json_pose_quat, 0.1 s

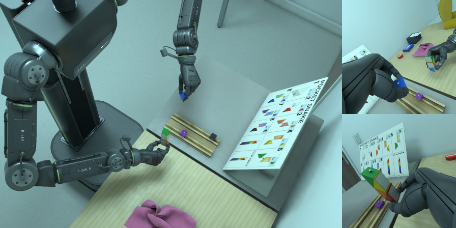R 452 -45 90, 1 89 -45, 99 4 10, 10, tips 13 23 104, 13 54 105, 5 38 53, -9 36 47, -18 35 43. L 422 114 199, 6 -37 -93, -82 51 -25, 8, tips 13 -25 104, 13 -56 105, 5 -37 53, -9 -35 48, -18 -34 44. Base. Camera 700 -488 1292, -22 41 -88, 83 55 5
{"right": {"position": [0.452, -0.045, 0.090], "rotation": [0.348, -0.569, -0.633, -0.394], "gripper": 0.010, "thumb": [0.013, 0.023, 0.104], "index": [0.013, 0.054, 0.105], "middle": [0.005, 0.038, 0.053], "ring": [-0.009, 0.036, 0.047], "little": [-0.018, 0.035, 0.043]}, "left": {"position": [0.422, 0.114, 0.199], "rotation": [0.063, 0.463, -0.866, 0.181], "gripper": 0.008, "thumb": [0.013, -0.025, 0.104], "index": [0.013, -0.056, 0.105], "middle": [0.005, -0.037, 0.053], "ring": [-0.009, -0.035, 0.048], "little": [-0.018, -0.034, 0.044]}, "base": [0.000, 0.000, 0.000]}

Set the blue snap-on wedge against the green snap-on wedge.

{"right": {"position": [0.452, -0.046, 0.090], "rotation": [0.351, -0.567, -0.634, -0.392], "gripper": 0.000, "thumb": [0.014, 0.037, 0.100], "index": [0.015, 0.040, 0.101], "ring": [-0.009, 0.035, 0.047]}, "left": {"position": [0.423, 0.114, 0.206], "rotation": [0.014, 0.301, -0.932, 0.202], "gripper": 0.000, "thumb": [0.014, -0.039, 0.099], "index": [0.015, -0.043, 0.101], "middle": [0.005, -0.038, 0.052], "little": [-0.018, -0.035, 0.043]}}
